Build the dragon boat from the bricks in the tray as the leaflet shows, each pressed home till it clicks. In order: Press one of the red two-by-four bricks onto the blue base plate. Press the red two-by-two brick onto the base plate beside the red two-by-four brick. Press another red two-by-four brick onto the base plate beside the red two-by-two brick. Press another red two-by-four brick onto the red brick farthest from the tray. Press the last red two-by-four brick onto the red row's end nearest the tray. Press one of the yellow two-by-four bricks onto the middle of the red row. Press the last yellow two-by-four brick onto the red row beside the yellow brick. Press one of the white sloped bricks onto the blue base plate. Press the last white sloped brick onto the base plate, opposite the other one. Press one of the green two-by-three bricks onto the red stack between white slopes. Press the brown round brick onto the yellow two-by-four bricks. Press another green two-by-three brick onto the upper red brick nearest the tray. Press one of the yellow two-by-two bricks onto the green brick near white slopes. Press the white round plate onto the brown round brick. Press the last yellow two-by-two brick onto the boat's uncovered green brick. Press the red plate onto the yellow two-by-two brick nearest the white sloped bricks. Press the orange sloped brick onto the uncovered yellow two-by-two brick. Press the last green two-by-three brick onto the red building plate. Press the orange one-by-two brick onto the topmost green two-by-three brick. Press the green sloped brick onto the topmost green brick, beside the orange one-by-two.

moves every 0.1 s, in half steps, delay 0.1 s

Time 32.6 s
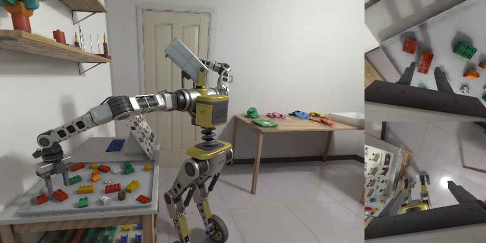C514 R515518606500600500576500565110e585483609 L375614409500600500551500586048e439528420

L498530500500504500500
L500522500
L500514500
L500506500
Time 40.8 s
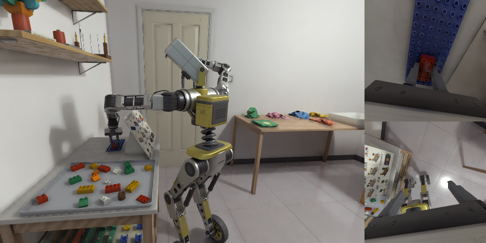C514 R515518606500600500576500565110e585483609 L383618543501600499599500515030e409532483

L499500460
L497498450
L496498442e501490452
L496500436500502500500e504488448
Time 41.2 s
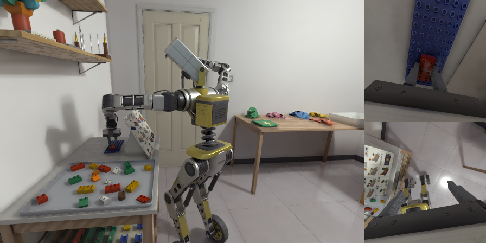C514 R515518606500600500576500566110e585483609 L382618533501600499599500515030e409531474

L499500432
L499500432
L497500432
L497500434
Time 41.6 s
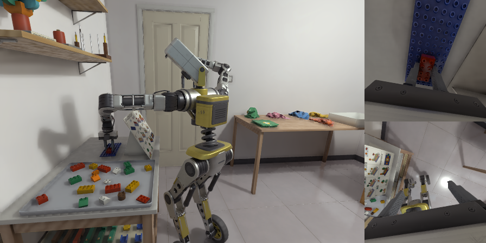C514 R515518606500600500576500566110e585483609 L382618519500600499599500514030e411530461

L498500438
L498500446
L497500456
L498500470
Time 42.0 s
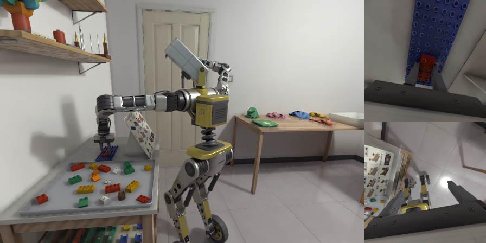C514 R515518606500600500576500566110e585483609 L381618506501600499599500514030e414530451

L499502480
L501504490
L500504496
L500504500
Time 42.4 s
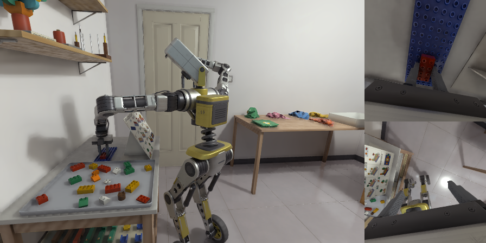C514 R515518606500600500576500566110e585483609 L381619502500600499599500514030e415530449

hold
hold
hold
L500500500500500500514
hold
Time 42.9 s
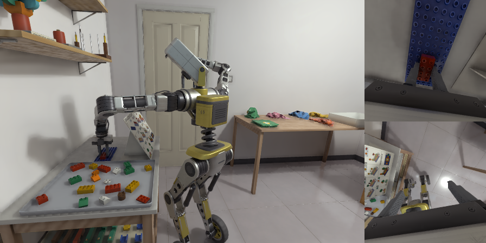C514 R515518606500600500576500566110e585483609 L381619502500600500599500514042e416531449

hold
hold
hold
hold
L500488500
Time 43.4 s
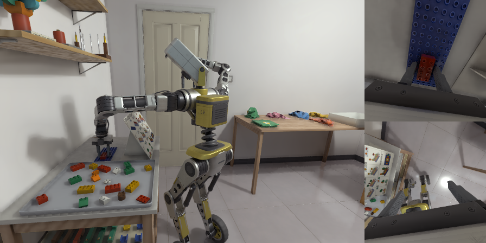C514 R515518606500600500576500566110e585483609 L381619502500600500599500514044e415531449

L498476496
L495468480500504500500
L493466459498510500500
L487468433498516500500
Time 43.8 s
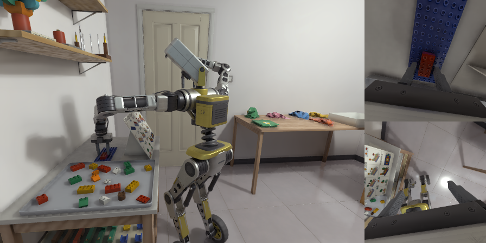C514 R515518606500600500576500566110e585483609 L380613500500600499599500512044e418530444

L482476411498520502500
L479482398500524502500
L479488394500524500500
L477492392498524500500
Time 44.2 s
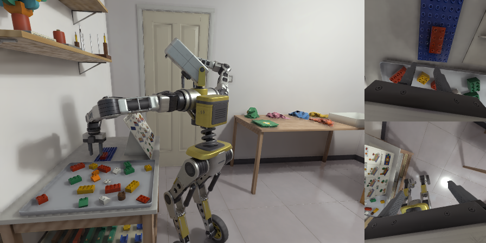C514 R515518606500600500576500566110e585483609 L376608480499600499600501496044e427531431

L479494394496526502500
L479496394498526502500e534512468
L479496394498524500500e530516474
L479498394498524500500e523508480
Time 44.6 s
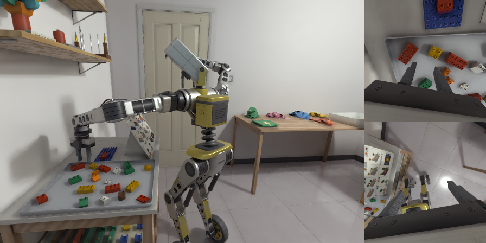C514 R515518606500600500576500566110e585483609 L372607457498600498598501478044e434534424

L479500394498526502500e517504485
L477500394498526502500e511504491
L477500394498524502500e504502496
L479502394496524500500e498502504
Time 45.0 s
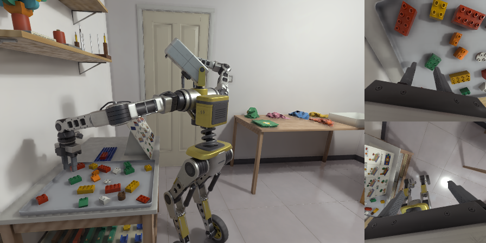C514 R515518606500600500576500565110e585483609 L367607434497600497592502461044e437534422

L479504396496526500500
L479508402498524500500
L482510413498522500500
L486512435498516502500
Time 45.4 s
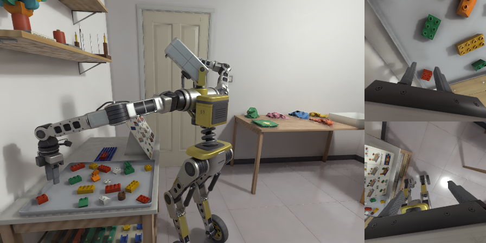C514 R515518606500600500576500566110e585483609 L363608412497600497584501445044e432534426

L491514457498510502500
L493512479
L494508494
hold
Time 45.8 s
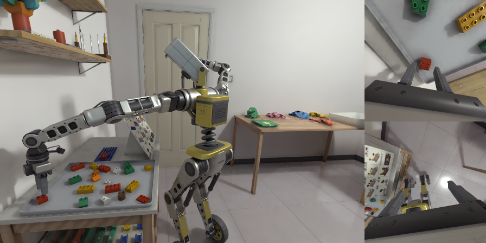C514 R515518606500600500576500566110e585483609 L361611404496600496580501440044e427533431

hold
hold
L502514500
L500528500
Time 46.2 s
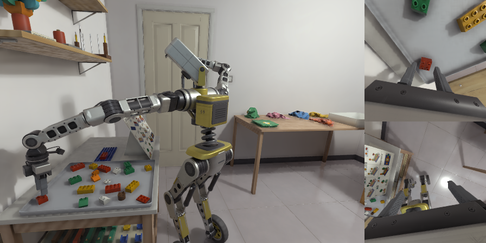C514 R515518606500600500576500566110e585483609 L361611404496600496580501440044e426533432

L498532500498502500500
L498532500
L500524500500500502500
L500516500
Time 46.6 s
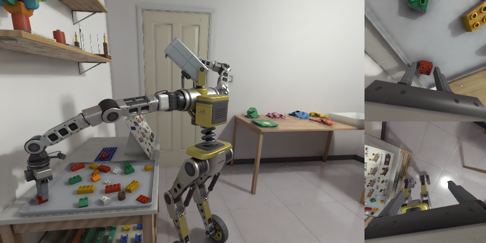C514 R515518606500600500576500566110e585483609 L361618404496600495579500439044e422535438

hold
hold
hold
L500502500500500500460
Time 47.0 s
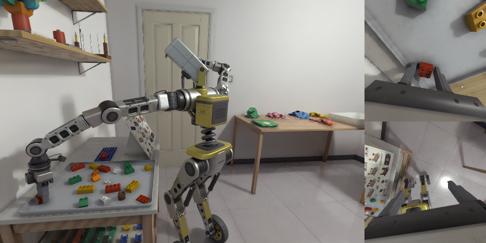C514 R515518606500600500576500566110e585483609 L361619404495600495580501439044e422535438

L500502500500500500460
L500500500500500500469
hold
hold
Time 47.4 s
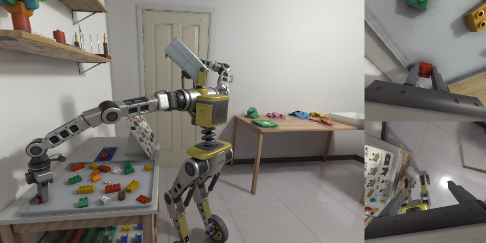C514 R515518606500600500576500566110e585483609 L361619404495600495580501439030e422536438

hold
L500488500
L502478502500498498500
L507476515502496498500
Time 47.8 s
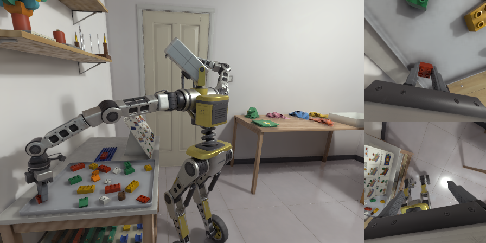C514 R515518606500600500576500566110e585483609 L361617404496600495580500440030e423534436

L506480524502496498500
L504478532500494500500
Re500500500 L508478555498490500500e537490460
L512478581498484502500
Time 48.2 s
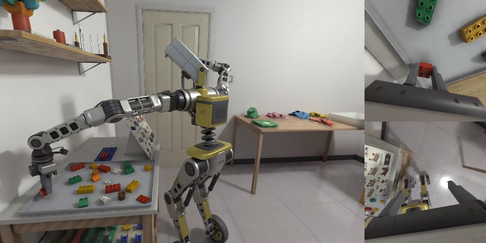C514 R515518606500600500576500566110e585483609 L362613413496600496583501444030e431532427

L513480597498480502500
L513484605500478500500
L517490607500478498500
L519494608500478500500
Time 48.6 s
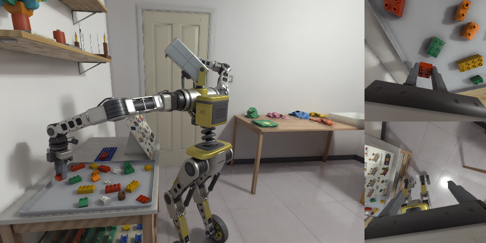C514 R515518606500600500576500566110e585483609 L366609435497600494591500458030e434530424

L519496608500478500500
L517496605502478500500
L517498605502478500500
L517498605500478500500
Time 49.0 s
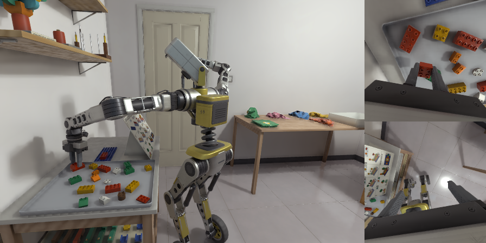C514 R515518606500600500576500566110e585483609 L369608458497600494596501473030e430530428

L517500605500478498500
L517500605500478498500
L517500605500478500500
L517500605500478500500
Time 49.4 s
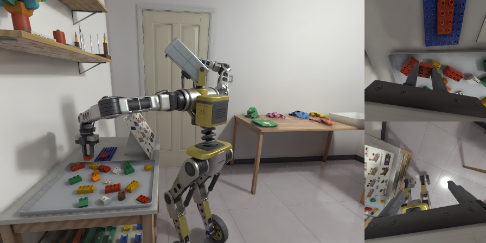C514 R515518606500600500576500566110e585483609 L373608481499600493599500489030e423531437

L517502605502478500500
Re500500500 L517504605502478500500e464500564
L517506601500480500500
L513504597500480502500
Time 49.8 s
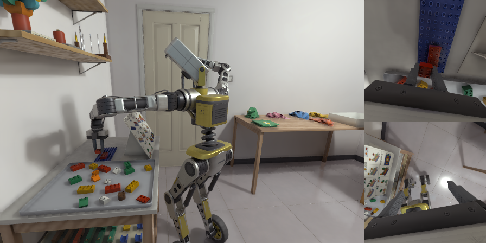C514 R515518606500600500576500566110e585483609 L377609506500600493600501507030e415531450

L513510579500484500500
L510514559500488500500
L506524530
L501532510
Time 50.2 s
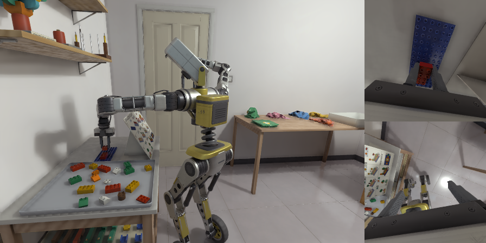C514 R515518606500600500576500566110e585483609 L379612516500600492599501514030e411533461

L498528500
L500516500
hold
hold
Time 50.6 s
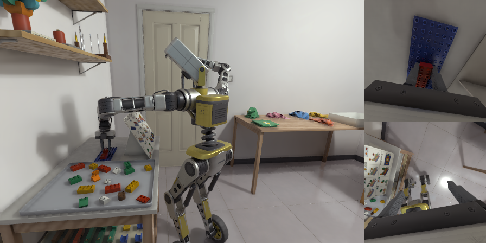C514 R515518606500600500576500566110e585483609 L379616517500600493599501514030e411534462

hold
L498500498500498500500
hold
L500500500500500500500
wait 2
L502504498
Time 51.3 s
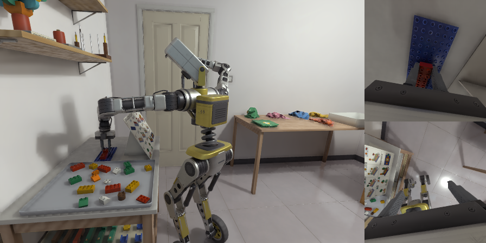C514 R515518606500600500576500566110e585483609 L379616516500600493599501514030e411534462

L502508496
L500510494
L500512498
L500518498
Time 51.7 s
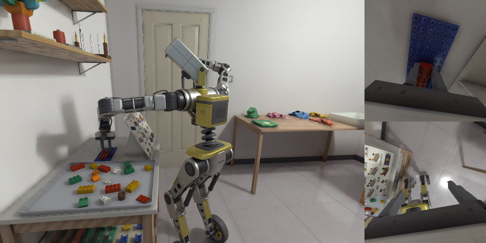C514 R515518606500600500576500566110e585483609 L379618516500600493599501514030e411535462

L502524498
L504532496498500498500
L504540494
L504544494
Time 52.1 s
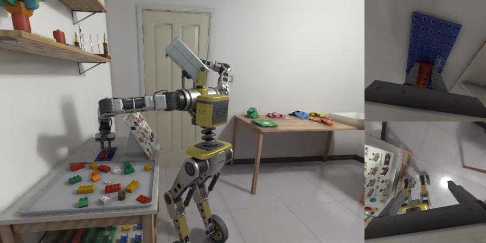C514 R516518606499600500575500566110e585483609 L379619516500600493599501514030e411535463

hold
hold
L502522496
L500506498498500498514
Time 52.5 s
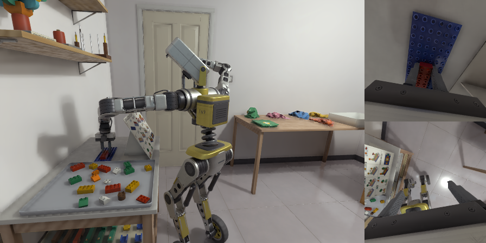C514 R516518606500600500576500565110e585483609 L379619516500600493599501514030e411535462

L500500500
L500500500500500500500
hold
hold
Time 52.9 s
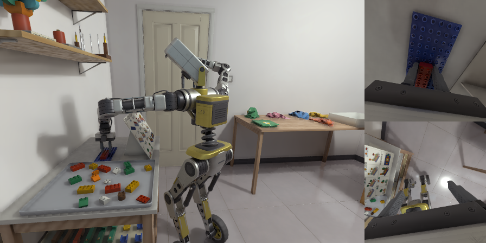C514 R515518606500600500576500565110e585483609 L379619516500600493599501514044e411535462

hold
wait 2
L500488500
L500476496500502500500
L504466478500508500500
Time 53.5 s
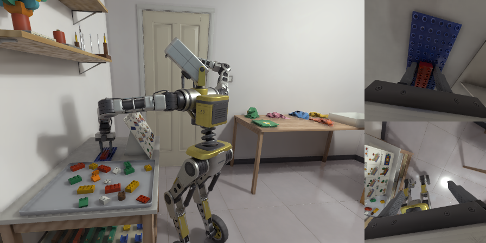C514 R515518606500600500576500566110e585483609 L379617516500600493599501514044e411534461

L507466454500516498500
L511470429500526498500
L514476409500534498504
L519482401502538498500
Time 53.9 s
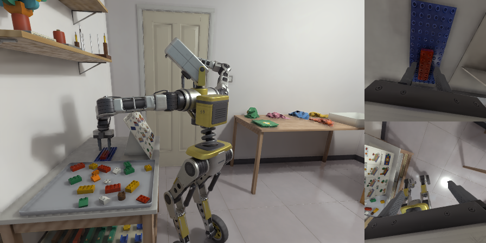C514 R515518606500600500576500566110e585483609 L381611504500600493600500499044e417532447

L523488399502538498500
L529492402500538498500
L531494404500538498500
Re500500500 L533496406500538498500e567498430
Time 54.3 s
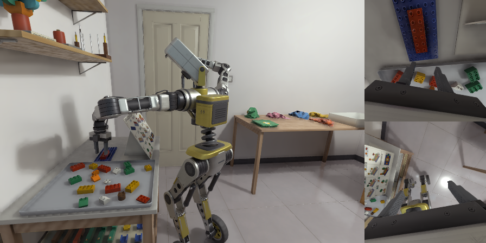C514 R515518606500600500576500566110e585483609 L386608482499600494596499471048e429529429

L536496408500538496500e573502435
L542498411502538496500
L544500411502538498500
L546500411502538498500
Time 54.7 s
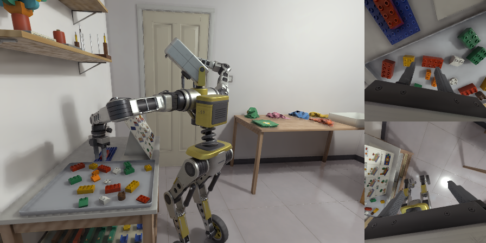C514 R515518606500600500576500565110e585483609 L395607462499600496584498445048e446529415

L550500413502538498500e583490462
L554500416500538498500e589494466
L556500418502538498500
L560502418502538498500
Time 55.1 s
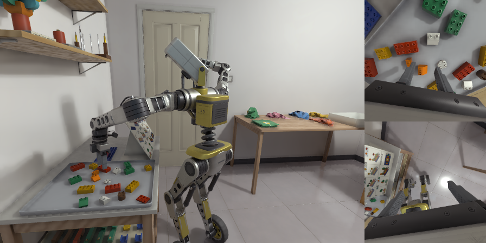C514 R515518606500600500576500566110e585483609 L406607444499600497565499424048e465526408

L562504420502538498500e587482486
L563506426502536498500e573472495
L561510436502534498500e554450502
L547512451502526498500e528448506
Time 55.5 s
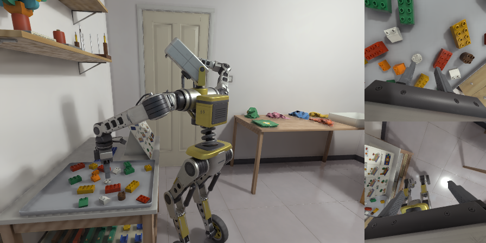C514 R515518606500600500576500565110e585483609 L419608427500600500542500409048e481519406

L530514468502516498500e506462506
L515514483500508500500e492476505
L504510494e490484503
hold
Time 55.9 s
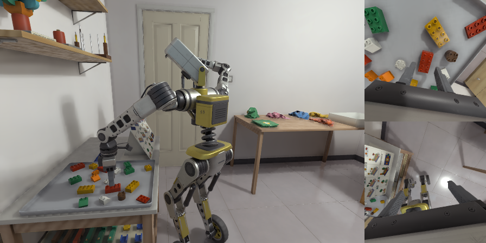C514 R515518606500600500576500566110e585483609 L425611421500600500532500405048e481513408

L500502500
hold
hold
L500514502e482494503
L500528502e464488505
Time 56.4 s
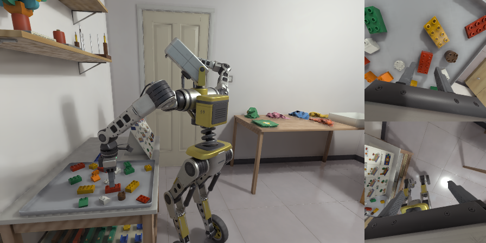C514 R515518606500600500576500566110e585483609 L425611421500600500532500405048e480512408

L500532502e457486507
L500528502e461490507
L502522500
L500514500
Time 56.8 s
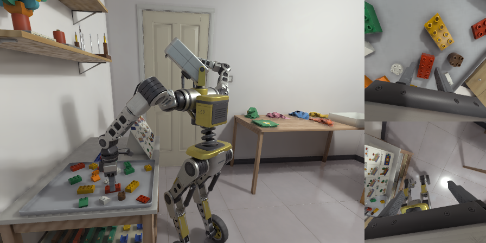C514 R515518606500600500576500565110e585483609 L425618421500600500532500405048e472510409

L500506500
L500502500
hold
L500500500500500500460
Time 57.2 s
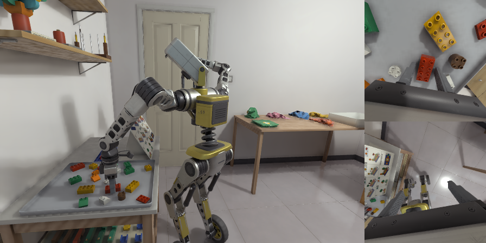C514 R515518606500600500576500566110e585483609 L425619421500600500532500405048e472510409

L500500500500500500460
L500500500500500500460
hold
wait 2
L500488500
